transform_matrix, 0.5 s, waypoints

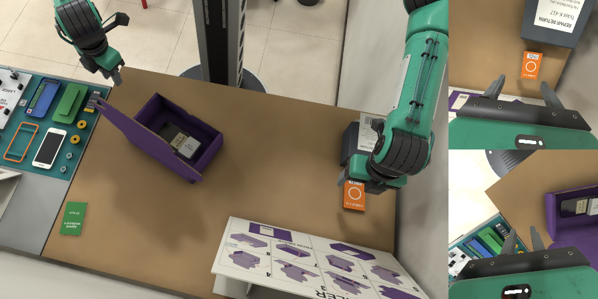R 391 -142 148, 0 0 -100, 31 95 0, 30. L 491 542 111, 1 0 -100, -6 100 0, 78. Base. Camera 790 302 876, -36 -12 -93, -28 96 -2
right matrix: -0.950 0.313 0.004 0.391 0.313 0.950 0.002 -0.142 -0.004 0.003 -1.000 0.148; gripper: 0.030
left matrix: -0.998 -0.061 0.009 0.491 -0.061 0.998 0.002 0.542 -0.009 0.002 -1.000 0.111; gripper: 0.078
base: 0.000 0.000 0.000

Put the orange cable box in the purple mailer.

right matrix: -0.950 0.313 0.004 0.391 0.313 0.950 0.001 -0.143 -0.004 0.002 -1.000 0.147
left matrix: -0.997 -0.083 0.004 0.493 -0.083 0.997 0.005 0.566 -0.005 0.004 -1.000 0.075
